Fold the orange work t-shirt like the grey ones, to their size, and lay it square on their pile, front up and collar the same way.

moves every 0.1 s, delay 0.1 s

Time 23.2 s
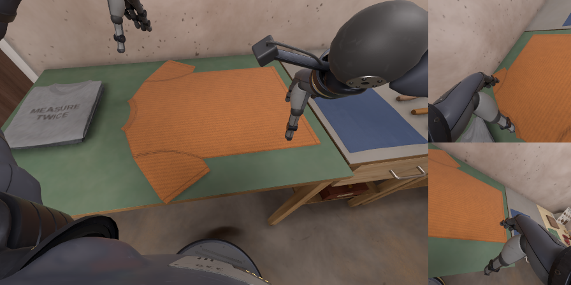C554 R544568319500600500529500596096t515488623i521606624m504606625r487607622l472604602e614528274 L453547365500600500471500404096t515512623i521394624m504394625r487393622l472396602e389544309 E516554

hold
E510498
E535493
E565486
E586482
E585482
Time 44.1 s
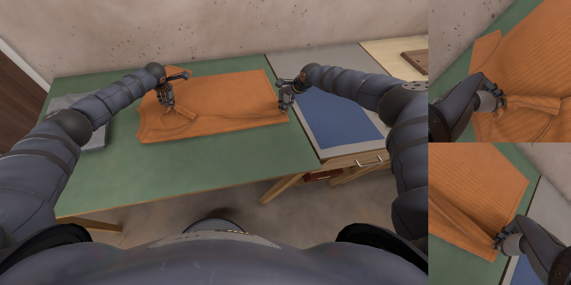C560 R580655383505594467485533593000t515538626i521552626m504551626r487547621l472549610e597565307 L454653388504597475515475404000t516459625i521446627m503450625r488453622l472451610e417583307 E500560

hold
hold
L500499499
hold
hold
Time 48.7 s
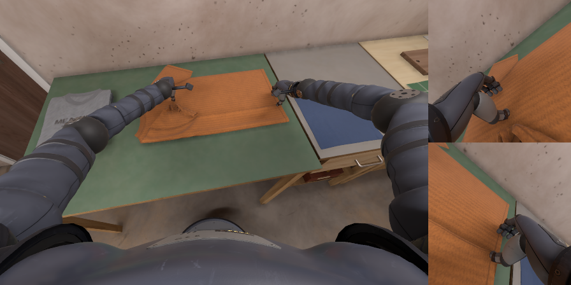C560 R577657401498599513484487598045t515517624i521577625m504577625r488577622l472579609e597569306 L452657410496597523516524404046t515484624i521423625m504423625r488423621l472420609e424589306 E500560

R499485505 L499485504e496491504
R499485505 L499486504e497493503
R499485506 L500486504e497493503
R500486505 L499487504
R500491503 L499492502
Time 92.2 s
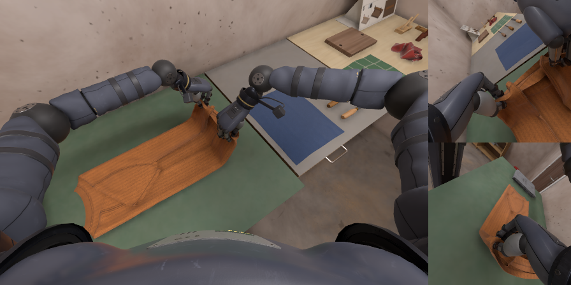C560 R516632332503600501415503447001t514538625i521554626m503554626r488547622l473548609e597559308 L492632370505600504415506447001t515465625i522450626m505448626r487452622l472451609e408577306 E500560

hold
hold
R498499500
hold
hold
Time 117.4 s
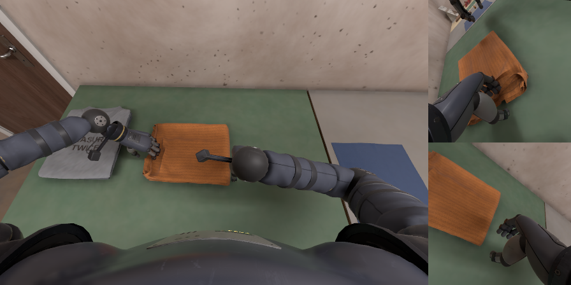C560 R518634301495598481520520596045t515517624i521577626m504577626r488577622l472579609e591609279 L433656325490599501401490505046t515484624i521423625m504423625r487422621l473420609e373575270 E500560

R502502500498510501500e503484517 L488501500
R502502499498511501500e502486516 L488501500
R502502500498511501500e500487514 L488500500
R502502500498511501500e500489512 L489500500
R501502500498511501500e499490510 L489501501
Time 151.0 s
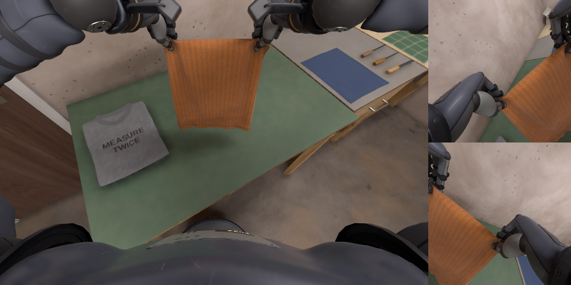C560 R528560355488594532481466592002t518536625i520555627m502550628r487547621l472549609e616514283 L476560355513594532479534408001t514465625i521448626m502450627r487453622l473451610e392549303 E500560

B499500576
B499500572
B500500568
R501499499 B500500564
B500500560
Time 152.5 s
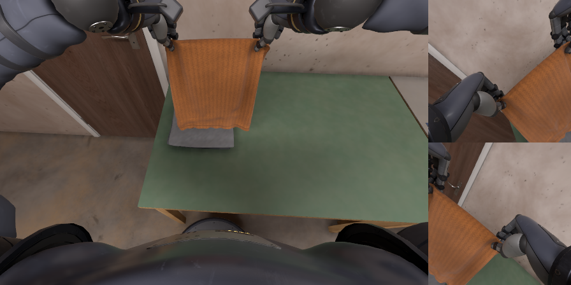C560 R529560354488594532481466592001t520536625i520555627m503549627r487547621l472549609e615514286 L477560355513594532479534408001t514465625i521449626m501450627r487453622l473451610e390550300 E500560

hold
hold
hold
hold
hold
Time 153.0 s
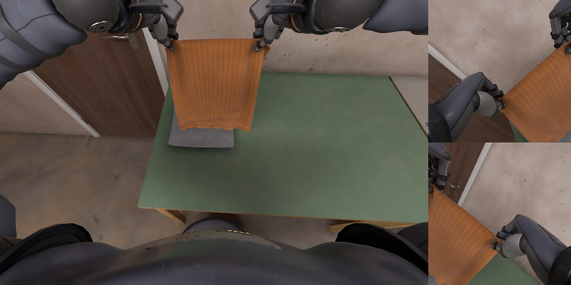C560 R529560354488594532481466592001t520536625i520555627m503549627r487547621l472549609e614514286 L477560355513594532479534408001t514465625i521449626m501450627r487453622l473451610e390550300 E500560

hold
hold
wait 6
R499500504 L499500503
R498500508501500500500 L497500507501500500500
R497500512502500501500 L496500512502500500500
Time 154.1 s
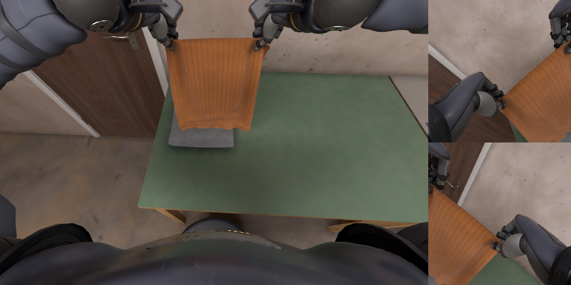C560 R528560356488594532481466592001t520536625i520555627m503549627r487547621l472549609e614514287 L476560356513594532479534409001t514465625i521449626m501450627r487453622l473451610e390550300 E500560

R496499515502500501500 L495500516
R495499518502501500500 L495500519502500499500
R495500520502501500500 L494500521503500499500
R494500523503500501500e490501510 L493500524503500499500
R494500525504500501500e488501511 L494499526503501499500
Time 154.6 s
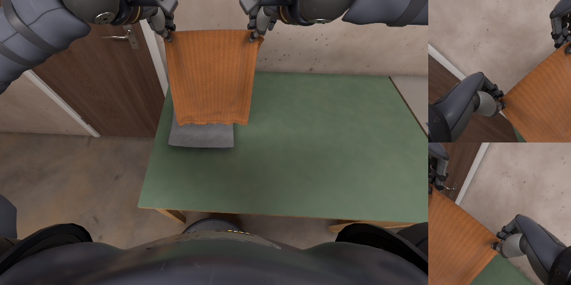C560 R526560365488592536482462591001t520536625i520555627m503549627r487547621l472549609e610515292 L474560366514592536479538410001t514465625i521449626m501450627r487453622l473451610e389551300 E500560

R494500527503501501500 L494500528503501500500
R494500529503501501500 L493500530504500500500
R494500531504501501500 L493500532504500499500
R494500532504501501500 L494499534504500498500e506501505
R494500533504500501500 L494499535504501499500
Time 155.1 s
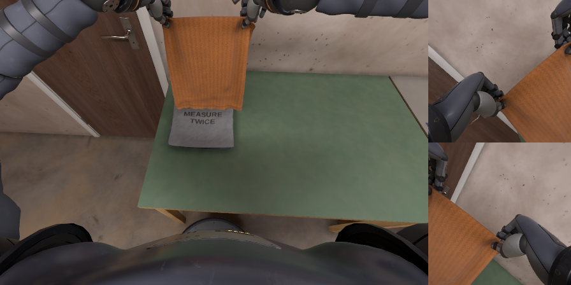C560 R523560382487590542484457589001t520536625i520555627m503549627r487547621l472549609e603517299 L470560384516590541479544413001t514465625i521449626m501450627r487453622l473451610e391553302 E500560

R495499534505500501500e483505513 L493500535504501499500
R495500536505501501500e481505513 L494501536505500499500
R495501537504501501500 L494501538505500499500
R495502537504501501500 L494501539504500499500
R495502537504501501500 L495502538504500499500
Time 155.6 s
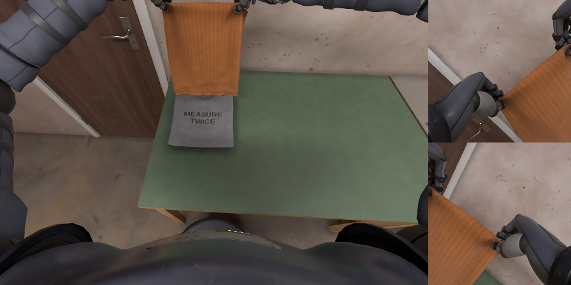C560 R520560402486586548486450585001t520536625i520555627m503550627r487547621l472549609e594521306 L467560405518586547478550416001t514465625i521449626m501449627r487453622l473451610e398554306 E500560

R496503536504501501500e477510513 L496503536504501499500
R497503534504500501500e478511512 L496503534504501499500t505466485
R498504530504500500500e480512510 L497503530504500499500
R500504526504501500500e482513509 L499504527504499499500
R501507522504501501500e484513508 L501507523504500499500
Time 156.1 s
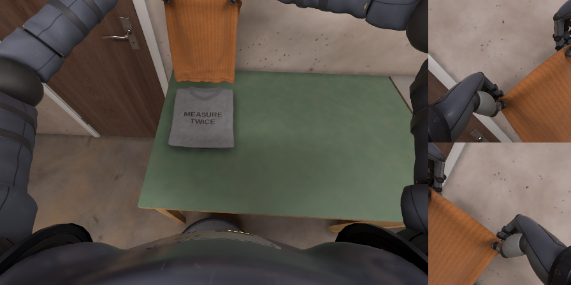C560 R518563421486583554486444582001t520537625i520555627m503550627r487547621l472549609e581527313 L466563424520583552478556420001t514465625i521448626m501449627r487453622l473451610e408554312 E500560

R501511520504500501500 L501511520504500499500
R501516517 L500516516
R501518514502500501500 L500518514502500499500
R500518511503500501500 L500519511502500499500
R501517509 L501518509502500500500
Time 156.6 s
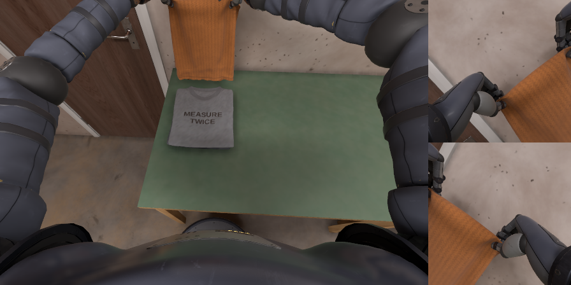C560 R518571431485580558487440579001t520537625i520555627m503550627r487547621l472549609e574536317 L466571434521580556479560423001t514465625i521448626m501449627r487453622l473451610e417557315 E500560

R501514506 L501513507502499500500
R501509504501500500500 L500509504
R500505502 L499505501501500500500
L500501500
R500499499
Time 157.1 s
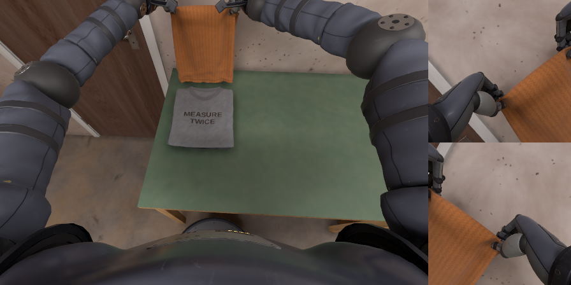C560 R519577434485579559487439578001t520537625i520555627m503550627r487547621l472549609e570542318 L466577437521579558480562424001t514465625i521448626m501449627r487453622l473451610e421560316 E500560

hold
hold
hold
hold
R499498499
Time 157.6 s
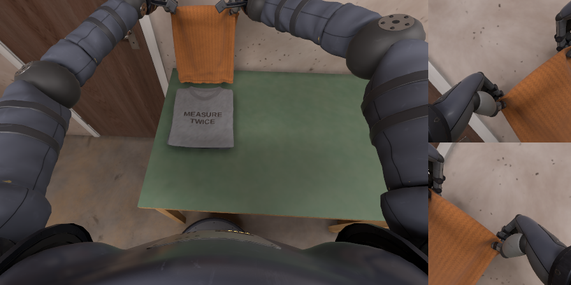C560 R519577434485579559487439578001t520537625i520555627m503550627r487547621l472549609e570542318 L466577437521579558480562424001t514465625i521448626m501449627r487453622l473451610e421560316 E500560

hold
hold
hold
hold
hold
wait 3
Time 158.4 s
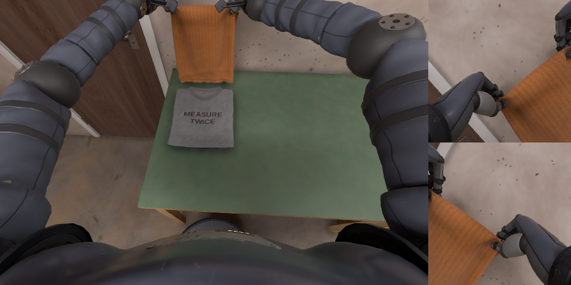C560 R518576434485579560487439578001t520537625i520555627m503550627r487547621l472549609e571542318 L466577437521579558480562424001t514465625i521448626m501449627r487453622l473451610e421560316 E500560

hold
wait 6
R501500496 L500500496
R500500492 L500500492
R500501489 L499501489e486503495
R500501486 L499501486
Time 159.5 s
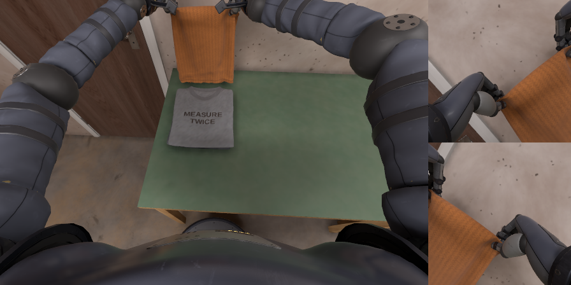C560 R518577432485579560487439578001t520537625i520555627m503550627r487547621l472549609e572542318 L466577435521579558479562424001t514465625i521448626m501449627r487453622l473451610e419561316 E500560

R499502484e515498496 L499502484
R500503482e516498496 L499503482
R500504480e518501495 L499504480
R499505479e518503494 L499506478
R499507477e516503495 L499507477
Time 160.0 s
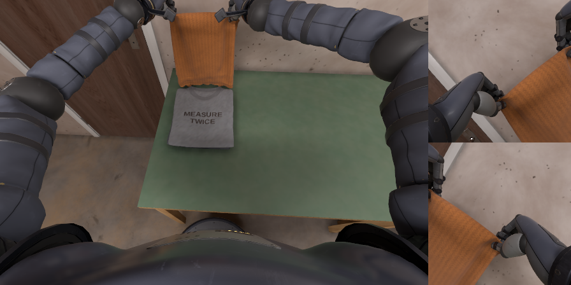C560 R518578423485579560487439578001t520537625i520555627m503550627r487547621l472549609e581542316 L466579426521579558480562424001t514465625i521448626m501449627r487453622l473451610e410565311 E500560

R499508476e515503495 L499508477
R499510476 L499509476
R499512475 L499512475
R499515474501500500500 L499515474
R499517474 L500518473
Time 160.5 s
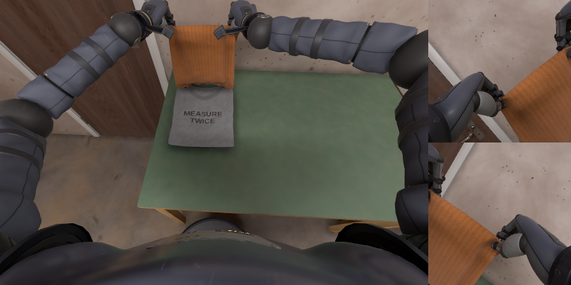C560 R517582410485579560487439578001t520537625i520555627m503550627r487547621l472549609e590544313 L465583413521578559480562424001t514465625i521448626m501449627r487453622l473451610e401573304 E500560

R499520474e511512495 L499519474501500499500e493510490
R499521474501500501500e510512494 L499521474e489516480
R499522473e508514495 L499522472
R499523472501500500500 L498523472501500500500
R499522472 L499522473
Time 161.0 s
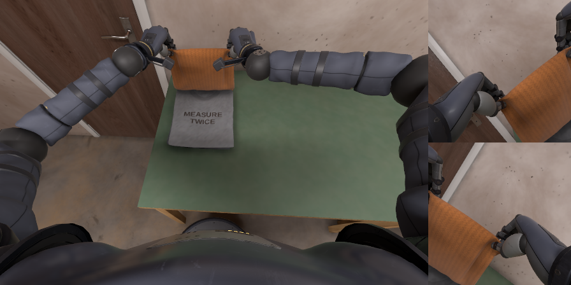C560 R517594396485577561488437577001t520537625i520555627m503550627r487547621l472549609e596553310 L464595399521578559480563425001t514465625i521448626m501449627r487453622l473451610e395583293 E500560

R499522473501500500500 L499523473501501500500
R499523473e506515494 L499523473
R499524473501500500500e503515495 L498524473501500499500
R499524474502500500500e503518494 L499524474502500499500
R499525474e503517494 L499524474502500500500
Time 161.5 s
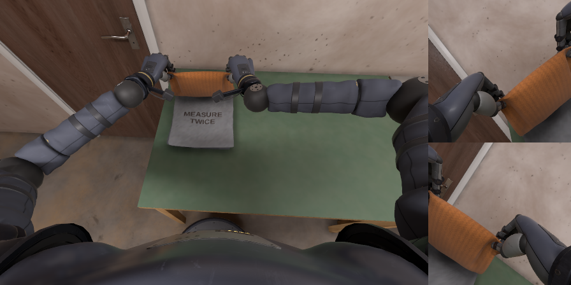C560 R516607381485576563488435575001t520537625i520555627m503550627r487547621l472549609e599562306 L463607384522576561480565426001t514465625i521448626m501449627r487453622l473451610e390593280 E500560

R499524474501500501500e501518494 L499524474502500500500
R499523475502500501500e501519493 L499524475
R499524475502500500500e500519493 L499524476502500499500
R499524476502500500500e499518494 L499523476
R499523477e498518494 L499524477502500499500
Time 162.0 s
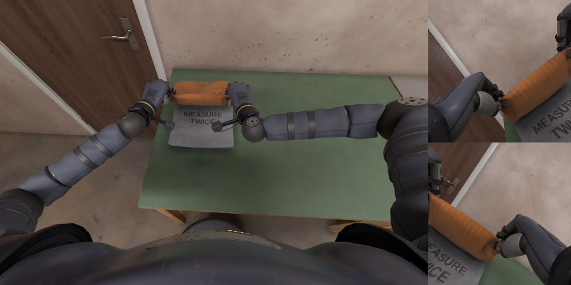C560 R515620367485574566489433573001t520537625i520555627m503550627r487547621l472549609e600573303 L463621370523574564481567429001t514465625i521448626m501449627r487453622l473451610e390603265 E500560

R499523478502500501500e498518493 L500522478
R499522479e497517493 L500522479502500500500
R499521480502500500500e497516493 L500521480
R500520481502500500500e497515494 L499521481502500499500
R500519482502500500500 L499519483502500499500
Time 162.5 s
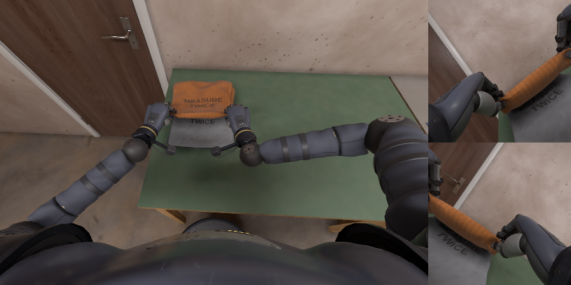C560 R514633355484571568489430571001t520537625i520556627m503550627r487547621l472549609e598582299 L462633358523572566481570431001t514465625i521448626m501449627r487453622l473451610e394612248 E500560

R499518484 L499518484
R499517485501500500500 L499516485501500500500
R500515486 L499516486
R500513487 L500514487501500500500
R500511489 L500511489
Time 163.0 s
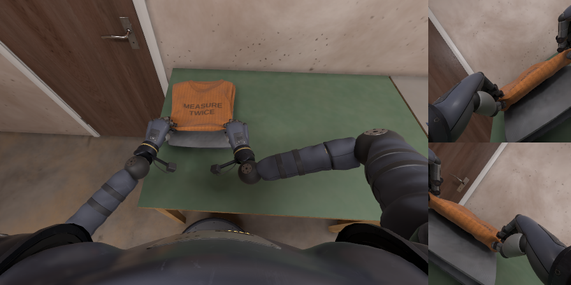C560 R514642347484570570489428569001t520537625i520556627m503550627r487547621l472549609e596590295 L462642349524570568482572433001t514465625i521448626m501449627r487453622l473451610e403618234 E500560

R500509490e497505498 L500510490
R500508492e497503499 L499508492
R500506494 L499506494
R500503497 L500503496
hold
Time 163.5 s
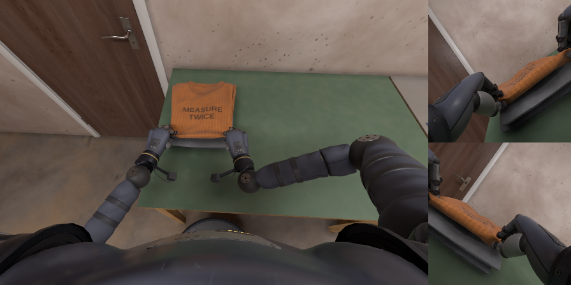C560 R514647342484570570489428569001t520537625i520556627m503550627r487547621l472549609e595593294 L461648345524569568482572433001t514465625i521448626m501449627r487453622l473451610e411621225 E500560

R500500499
hold
hold
hold
hold
R500500500
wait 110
R500501498 L500501499
R500502497501500501500 L500502497
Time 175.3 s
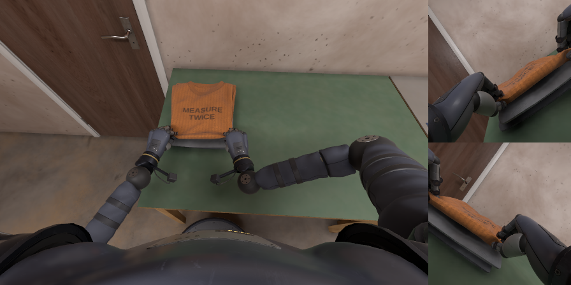C560 R514648341484570570489428569001t520537625i520556627m503550627r487547621l472549609e595593294 L461648344524569568482572433001t514465625i521448626m501449627r487453622l473451610e412621224 E500560

R500503496 L500503496501500499500
R500504494501500500500 L500504495
R500504493502500500500 L500504493501500500500
R500504493 L499504493502500500500
R500503494501499500500 L499504494
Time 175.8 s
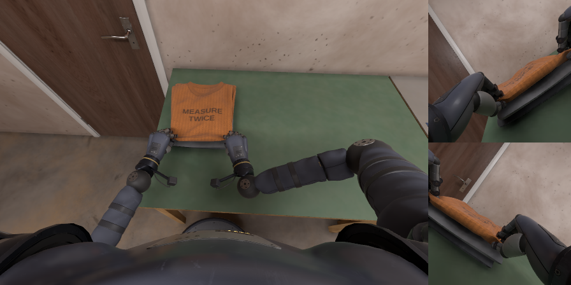C560 R514649339484567572490426567001t520537625i520556627m502550627r487547621l472549609e594595292 L461649342524568570482574435001t514465625i521448626m501449628r487453622l473451610e419623219 E500560

R500503495 L500504495
R500502497500500500500 L500503497500499500500e512501494
L499503498e510501496
Le502500499
hold
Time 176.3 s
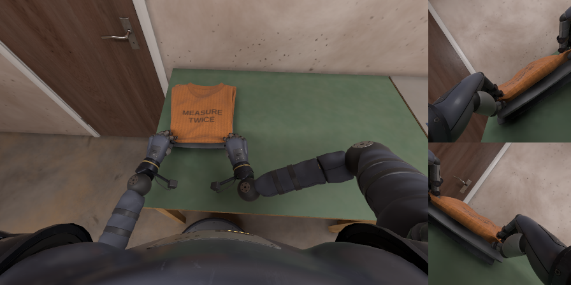C560 R514650338483567573489425566001t520537625i520556627m502550627r487547621l472549609e594596292 L461650341524566571483575436001t514464625i521448626m501448628r487453622l473451610e427624215 E500560

hold
R500502500
Rt498523490i500485494m502495495r499506501l499505501 Lt504476490i499512495m503506495r500494501l498495500
Rt496502498i501504500m501510499r500513501l498513501 Lt502497498i500494500m502492499r499485501l497483501
Rt495485500i501515499m501516499r500521501l500524500 Lt501514500i500483500m501481498r499477500l499478501
Rt495481500i500517498m501517499r500521500l501518500 Lt500519501i500480499m502484499r500476500l501481500
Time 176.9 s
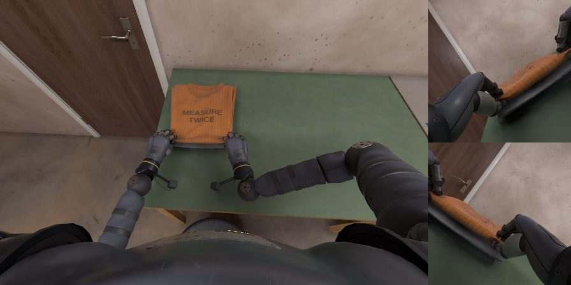C560 R514650337483567572489426566006t519537624i521559627m503557626r487556622l471558610e594596292 L461650340524567571483575436006t515463624i521443627m503442627r487443623l470440610e427624215 E500560

Rt496478500i500515497m501513498r501513499l502513499 Lt500522501i500481498m502486498r501487499
Rt497479500i500507499m500509499r501507499l501506499 Lt500521501i500492499m501493499r501495499l501493499
Rt497480500i500502500 Lt500521501i500499500m500497500
Rt497481501i500499501r500502500 Lt499521500
Rt497481501 Lt499521501
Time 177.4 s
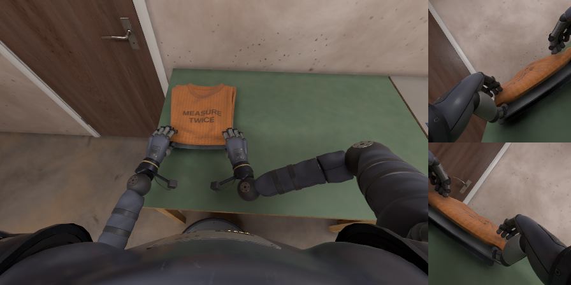C560 R513649338483566573490425566035t516525622i521575625m504574625r488574622l472576609e594596292 L461650341524566571483575436034t516474623i521425625m504425625r487426621l472423610e426624216 E500560

Rt497480502 Lt498522501
Rt497480502 Lt498522502
Rt497480502 L500505501t498523502
Rt497480502 Lt497523502
Rt498479502 Lt497523501
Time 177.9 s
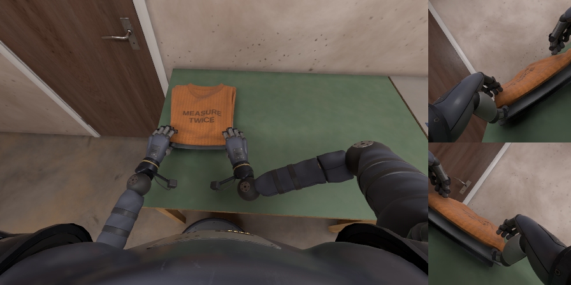C560 R513649338483566573490425566037t515522623i521574626m504575625r488575622l472576609e594596292 L461649341524566571483575436037t516477623i521426626m504425626r487426621l472423610e425624216 E500560

R501505499 L499506500t497524501
R501504498t498478501 L499505498
R501505496t497477500 L499505496t497525501
R501505493t497477500 L499505493t497526500
R500505490t498477500 L499506490
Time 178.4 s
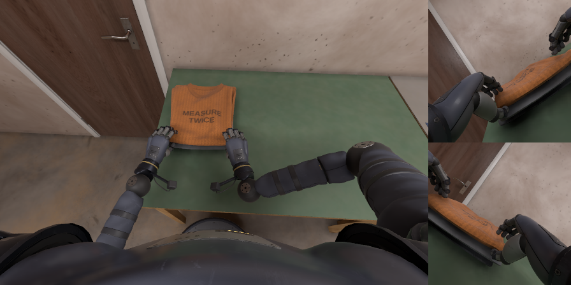C560 R513648337483566573490425566038t515522624i521574626m504575625r488575622l472576609e594596292 L461648339524566571483575436038t515478624i521426626m504425626r487426621l472423610e425623215 E500560

R500505488498500499500t498477499e499502499 L499506489498500501500t498526499
R499500490t501503500 L499505488497500501500
R498499489498500500500t502516500 L499500489t501497500
R499499486t502517500 L500499487498501500500t502482501
R500498485498500500500t501511499 L501498485498501501500t502481500
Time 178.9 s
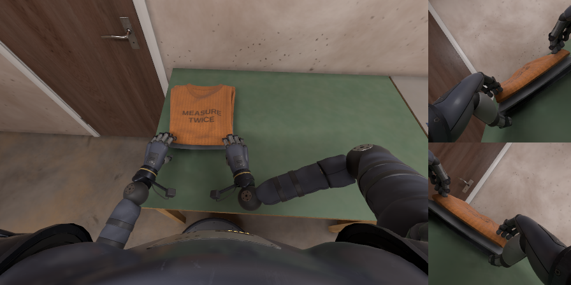C560 R513649329483569571489428568048t514512625i521574626m504575625r488575622l472576609e595597290 L461650332524569569483573433057t514497625i521426626m504425626r487426621l472423610e424621208 E500560

R500499486497500499500 L500498486498500501500t501488500
R499499488497500499500t500502500 L499498488497500501500
R499497490497500499500 L499497491497500501500e469489503
R499496491496500499500e501498502 L499496491497500501500
R500495492496500500500e501497502 L500495491496500500500
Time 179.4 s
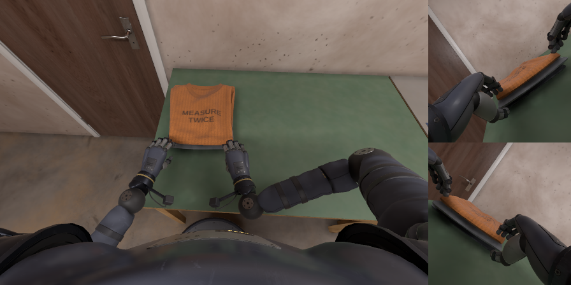C560 R513648322484573567488432572040t515519624i521574626m504575625r488575622l472576609e596598288 L460648326523572565481569430041t515481625i521426626m504425626r487426621l472423610e412616207 E500560

R500496492497500500500 L500496492496500501500
R500497494497500499500 L500497495497500501500
R500498497 L500498496498500500500
R500498499499500500500 L500499498
hold
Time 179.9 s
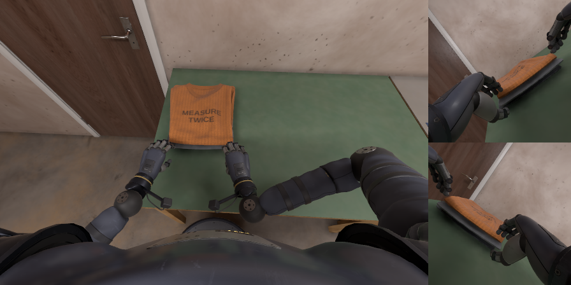C560 R513646319485576563488435575040t515519624i521574626m504575625r488575622l472576609e596598289 L460647322522576561481565426041t515481625i521426626m504425626r487426621l472423610e400611210 E500560

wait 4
R500501500
hold
hold
hold
R502494499498500500500 L498493501498500501500
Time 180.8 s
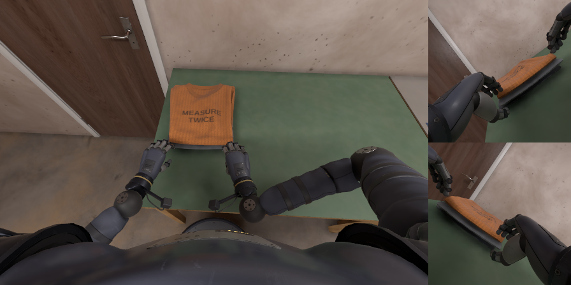C560 R513646319485576563488436576040t515519624i521574626m504575625r488575622l472576609e597597289 L460647322522576561480565426041t515481625i521426626m504425626r487426621l472423610e400610210 E500560

R505487499496500499500 L497485503496500502500
R507481501495500498500 L495480505495501502500
R509478502494500498500e513482505 L493478506494501502500
R511475503493500499500e515478506 L492475507493501502500
R512474505492500498500e516476505 L491473508492501503500
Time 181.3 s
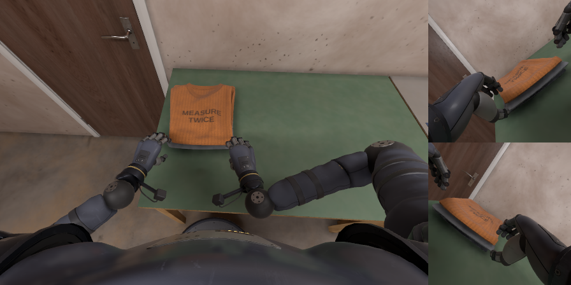C560 R516638319487582556487443581040t515519624i521574626m504575625r488575622l472576609e602592290 L458638324520582554478557421041t515481625i521426626m504425626r487426621l472423610e386603222 E500560

R512474508491500498500e516475504 L490473509491501503500
R512474510491500498500e516472504 L488474511491501503500
R512475513491500497500 L487475515491501504500
R512476517490500497500 L487476518490501504500
R513477520490500497500 L487478521490501504500
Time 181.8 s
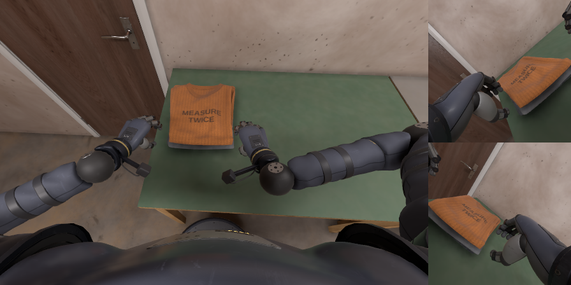C560 R523624324490591541485458590040t515519624i521574626m504575625r488575622l472576609e610577292 L451623330515591539473542413041t515481625i521426626m504425626r487426621l472423610e372586242 E500560

R514479521491500497500 L487480524491501503500
R514482523491500497500 L488482525492501503500
R514484524492500498500 L488483525492501503500
R513486523493500498500e508476498 L489486525493501503500
R512488521493500498500e506478499 L491489523494501502500
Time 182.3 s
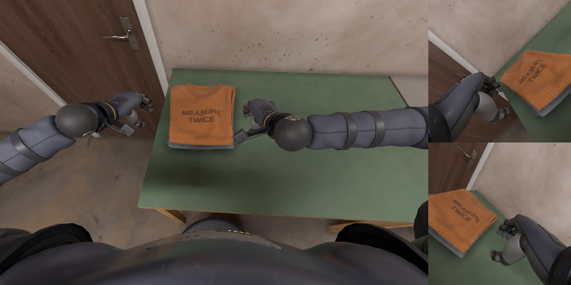C560 R531614336495597525483475595040t515519624i521574626m504575625r488575622l472576609e617562291 L444614343508597524469525408041t515481625i521426626m504425626r487426621l472423610e370577256 E500560

R510491519494500499500e503484499 L492492519495501502500
R508494515496500499500 L493494515496500502500
R504497508 L497496508498500501500
hold
L500500500
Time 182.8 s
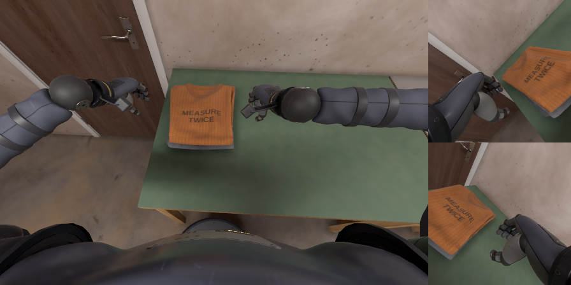C560 R535610343497598517482483597040t515519624i521574626m504575625r488575622l472576609e619554290 L441610351506599516467517407041t515481625i521426626m504425626r487426621l472423610e372577264 E500560

R500500499
hold
hold
R502500499499500500500t500492500i500509500m500508500r500508500l501508500 L499499499t500507500i500492500m500492500r500492500l500492500
R505499498t500483500i500517500m500517500r500515500l501514500 L497498498500499500500t500516500i500484500m500484500r500485501l501487499
R507498497499501500500t500477500i500523500m500523500r500519501l500519497 L496498497499499500500t500523500i500477500m500478500r500481501l501483497
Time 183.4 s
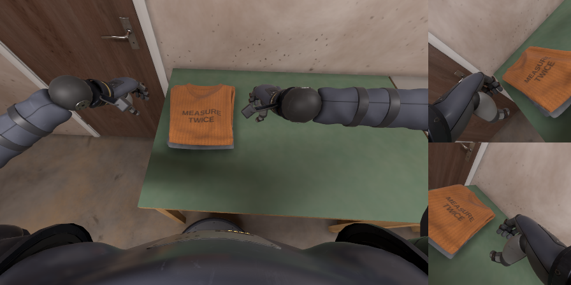C560 R536610343497599517482483597049t515515625i521579626m504579625r488579622l473582609e619554290 L440610350506598517467517407049t515485625i521421626m504421626r487421622l472418610e372577264 E500560

R508498496t501480499i500520499m500523500r500522500l500516494 L495498496499499500500t500524498i500479499m500478500r500478500l501484494
R509498496499501500500t500484498i500512499m500515500l500510495 L494497495499499500500m500484500l500488495
R510498496498501499500i500507499r500510499l500507497 L494497495499498500500i500493499m500491499r500490499l499493496
R511497496498501499500l499506497 L493496495499498501500r500495499l499494497
R511497495499501500500l499505497 L492496495499499501500l499496498
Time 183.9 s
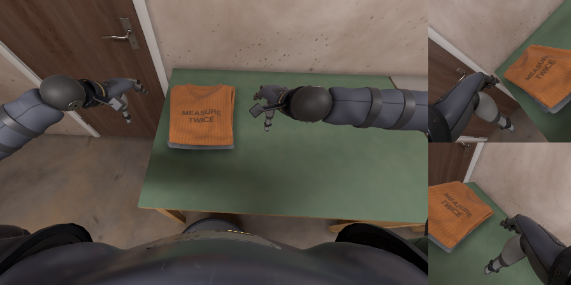C560 R541609341498599514484486598096t515488623i521604625m504606625r488605622l473601604e623553286 L437609348505599515470516406096t515512623i521395624m504394625r487395622l473399604e370574262 E500560

R512497495499502500500i500502499 L492496494499498500500
R513497495498502500500 L492496494499498500500i500498499
R513497495498501500500 L492496494498498500500
R513497495498501499500l500501500 L492496494498498501500
R513498494498501499500 L492496494
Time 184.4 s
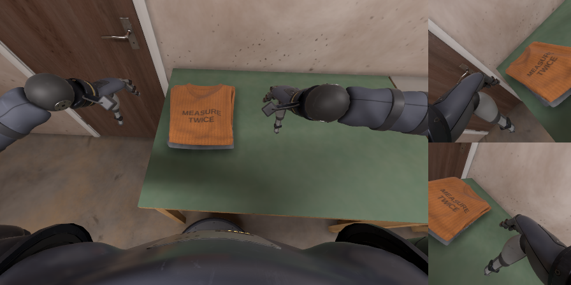C560 R548608338498599511486488598096t515487623i521602625m504606625r488606622l472604602e627552280 L432607345504599513473513405096t515512623i521398625m504393625r487393621l472396602e368570259 E500560

R513498495498501500500 L491496494499498500500
R512497495498502500500 L492496494498498500500
R512497495 L492496494
R511498495498501500500 L493496495499499501500
R510498495498501500500 L493497495499498501500
